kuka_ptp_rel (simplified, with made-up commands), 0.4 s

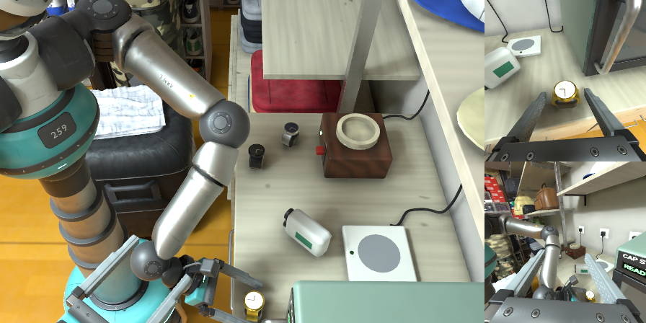R joints 41 33 -14 89 -56 87 -47, 413 -66 330, -13 99 -7, 97 11 -19, 80. L joints 76 8 -121 91 -149 94 135, 479 68 31, 69 43 -58, 54 -84 1, 76. Torso joints 302. Camera 684 -202 912, -40 47 -79, 76 65 0

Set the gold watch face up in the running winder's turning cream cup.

L: GRIP(63.0)
